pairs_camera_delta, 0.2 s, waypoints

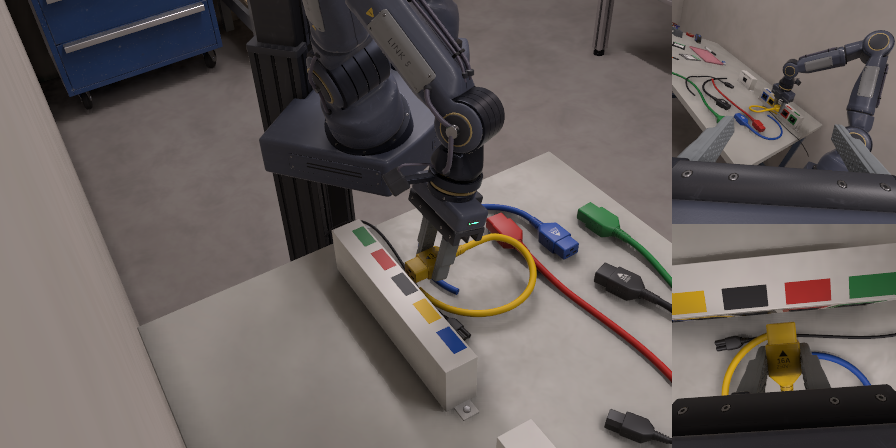R 134 53 1045, -13 81 57, -45 -56 69, 33. L 416 -445 1232, -45 68 -58, -87 -48 11, 110. Camera 807, -11 -74 -66

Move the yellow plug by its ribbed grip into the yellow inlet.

R: position x=+18 y=+24 z=-27 rotation rx=-0.3 ry=+0.1 rz=-0.1 grip=-33 | L: position x=+0 y=+0 z=+0 rotation rx=+0.0 ry=-0.1 rz=-0.1
